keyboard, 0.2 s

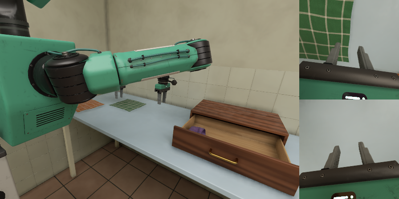R 92 292 879, 0 100 0, -63 0 -78, 45. L -250 354 1152, 0 100 0, -63 0 -77, 42. Base. Camera 462, 1 31 95, 100 -4 0

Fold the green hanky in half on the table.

R> a36 f16 w36 x3 L> d25 f10 w9 e1
